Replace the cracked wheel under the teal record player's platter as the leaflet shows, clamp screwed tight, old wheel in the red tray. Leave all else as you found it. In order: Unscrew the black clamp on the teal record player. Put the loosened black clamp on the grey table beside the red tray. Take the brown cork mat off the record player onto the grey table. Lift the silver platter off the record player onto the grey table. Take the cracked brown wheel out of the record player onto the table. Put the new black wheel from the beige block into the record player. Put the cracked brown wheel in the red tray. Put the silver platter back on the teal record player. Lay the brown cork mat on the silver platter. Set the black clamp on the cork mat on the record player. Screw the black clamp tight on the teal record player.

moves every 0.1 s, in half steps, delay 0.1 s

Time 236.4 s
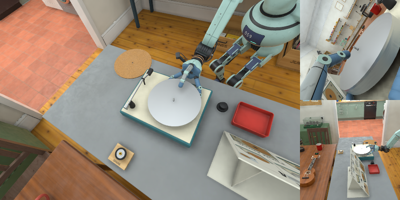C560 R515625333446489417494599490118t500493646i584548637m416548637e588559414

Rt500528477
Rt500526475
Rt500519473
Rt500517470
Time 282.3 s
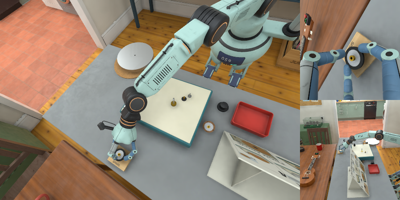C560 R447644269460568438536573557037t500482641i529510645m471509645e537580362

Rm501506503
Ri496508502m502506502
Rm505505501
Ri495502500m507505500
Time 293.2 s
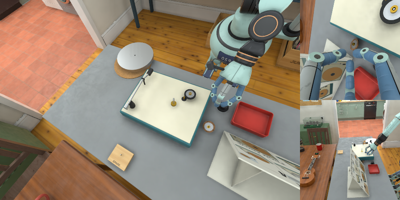C560 R547621308461579453554561558019t500482646i514508645m484509645e593509397

R522540474495522509500
R508548475493518505500
R500558482495512503500
R496564489
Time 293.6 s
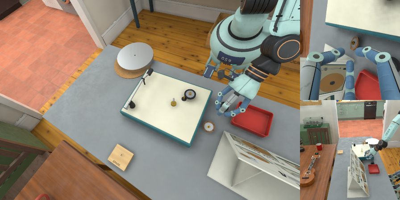C560 R550631303449575458558566548025t500479647i518510647m482510646e592514384

R494556495500500500500
R493544499501498498500
R497524500
R500508500
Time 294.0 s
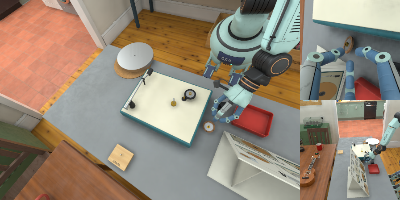C560 R549642302449576459558565548025t500479647i518510647m482510646e590520374

hold
hold
R494512498496498505500
R489524491491496511500
R488526490491498511500
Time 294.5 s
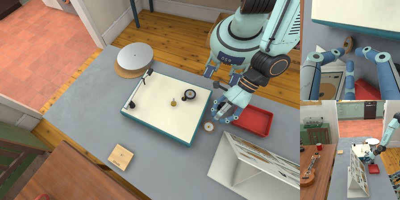C560 R549643302449574457557567548025t500479647i518510647m482510646e589521372

R488520490493498508500
R488514490495498506500
R489512491496500505500
hold
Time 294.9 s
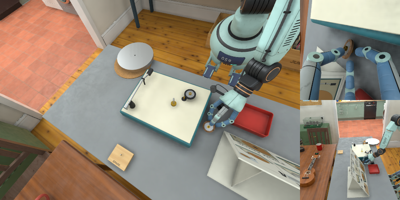C560 R546648299445569453552573545025t500479647i518510647m482510646e587526366

R498502499499500502500
R500500500
hold
Rt500505500i496498500m504498500
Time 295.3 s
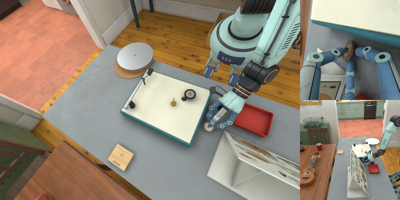C560 R545649299444567452551574544025t500479647i518510647m482510646e587527365

hold
Rt500505500i496497500m504498500
Rt500505500i495497500m504497500
Rt500505500m504497500
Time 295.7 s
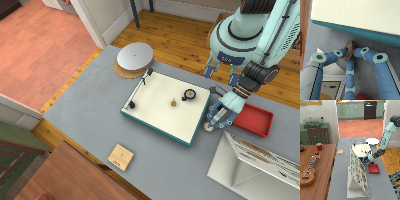C560 R545649299444567452551574544016t500484647i514508647m486508647e587527365

Rt500505500i495497500m504497500
Rt500505500i495497500m505497500
Rt500500499i495497500m505497500
Ri499499499m506497499
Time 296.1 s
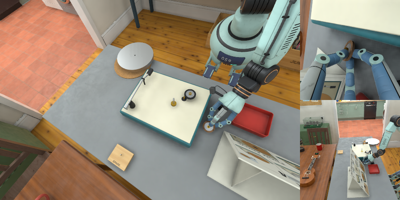C560 R545649299444567452551574544007t500488648i510506648m490506647e587527365

Rt500502499i498498499m504497499
Rt500509497i493495495m507496495
Rt500513495i486492492m511493492
Rt500516492i483490488m515490488
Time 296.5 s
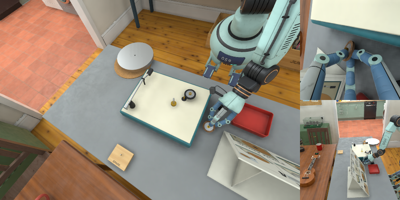C560 R545649299444567452551574544003t500488647i507505647m494505647e587527365

R502498501i484490489
R507480511501496498500
R512460520503494497500m514491490
R522448524504492495500
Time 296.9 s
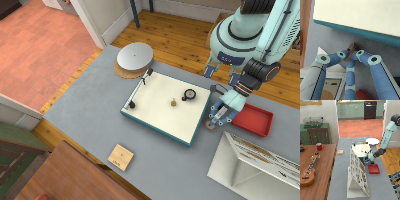C560 R546646300445568451551573545000t500490647i506504646m495504645e587525367

R536448523504488495500
R554458517504484495500
R569472509504484495500
R582484499504482498500
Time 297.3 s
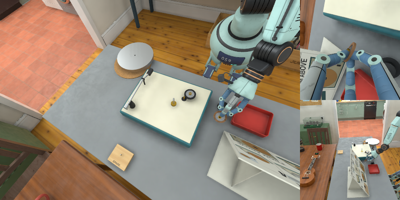C560 R556636304452571448548571552000t500490647i506504646m495504645e591516380

R586494495503482500500
R585500493501482498500
R580506492503484497500
R567522492503486497500
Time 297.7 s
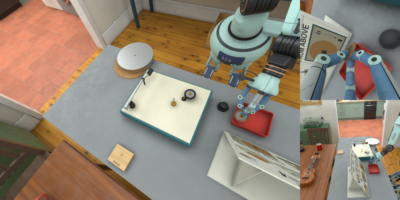C560 R575634303459572444541569559000t500490647i506504646m495504645e596514383

R549540492500488497500
R526548494
R510542495
R503524497
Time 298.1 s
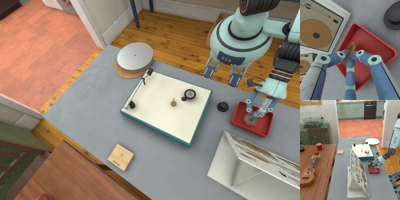C560 R584643302464573442538568562000t500490647i506504646m495504645e598517376

R498508499500498500500
hold
hold
R500506500
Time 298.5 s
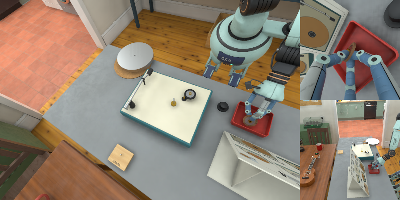C560 R584645302465573441538568562000t500490647i506504646m495504645e598519373

R500510500
R500508500
hold
hold
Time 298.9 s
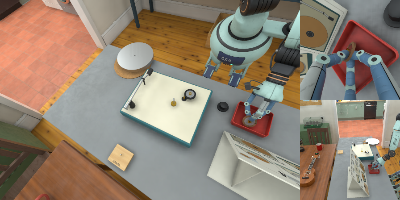C560 R584646302464573441538569562000t500490647i506504646m495504645e598520372

hold
Rt500507495i492494494m507494494
Rt500496499i504501499m495501499
Rt500488500i513506501m487506501
Rt500488501i514507502m486507502
Rt500490501i511506502m489506502
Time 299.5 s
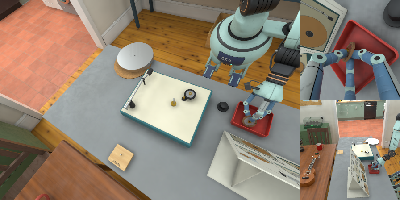C560 R584647302465573441538568562014t500482646i512507646m488507645e598520372

Rt500496500
Rt500499500i502501500m498501500
Rt500501500
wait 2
R507492511
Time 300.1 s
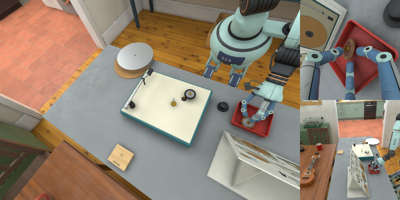C560 R584647302465573441538568562030t500477647i520512647m480512647e598520372

R513482522
R515468526
R513456522
R510444516
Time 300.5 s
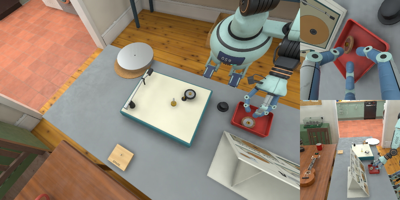C560 R586641306464573441538569562030t500477647i520512647m480512647e599517377

R508438512499500502500
R505446510
R505458507
R500480503
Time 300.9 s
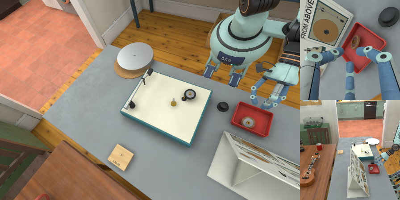C560 R588629309464572441537569562030t500477647i520512647m480512647e599511391

R500494500
hold
hold
B499500499
B493500492
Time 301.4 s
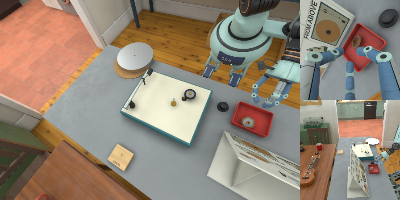C560 R588627309464572441537569562030t500477647i520512647m480512647e599510394

B482501480
B469503466
B458505453
B449506441
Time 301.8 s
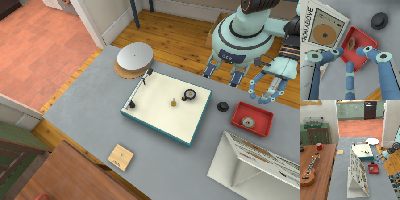C560 R586628315461572443541569560030t500477647i520512647m480512647e602510400

B442507434
B438507430
B437507428
B438508429
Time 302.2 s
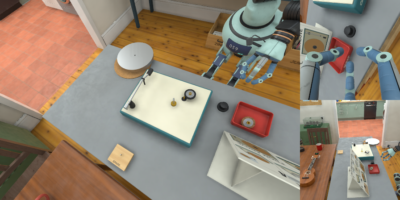C560 R583627339451572451551569551030t500477647i520512647m480512647e615510419

B443507434
B448506440
B457505450
B467503463
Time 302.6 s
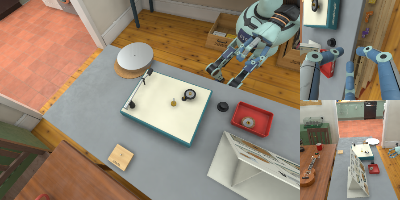C560 R586627364442572462560569539030t500477647i520512647m480512647e632510436

B479502476
hold
hold
hold
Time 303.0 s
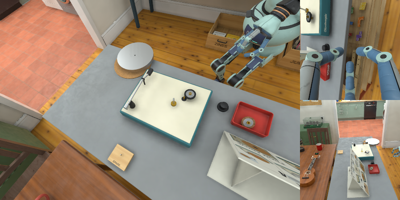C560 R588627374439572467563569534030t500477647i520512647m480512647e640510441

hold
hold
hold
hold
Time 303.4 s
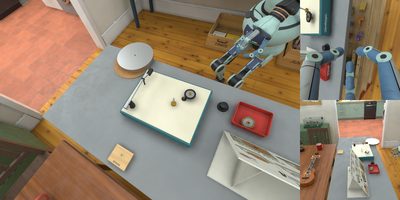C560 R587627373439572467563569534030t500477647i520512647m480512647e640510441

R474496496500502494500t500488500i510506500m490506500
R446492493499502489500t500477500i520512500m480512500
R416488491496502483500t500467500i529517500m471517500
R397484491493500481500t500464500i533519500m467519500
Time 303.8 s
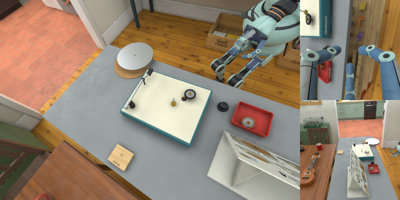C560 R582627372442575467566567534050t500466647i528516647m472516647e639510441

R386480497486494483500t500462499i534519499m466519499
R389480507482490484500t500466493i534519491m466519491
R406488517484492489500t500475491i524514490m476514490
R431496520485494495500
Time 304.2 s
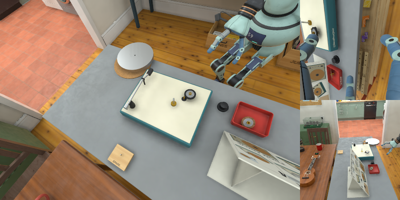C560 R559623372454578458574560530142t500419646i569540646m431540646e632512441

R441498520483496498500t500495497
R439498525483496498500t500497499
R424510540479496500500t500496498
R408520558473498503500t500498499
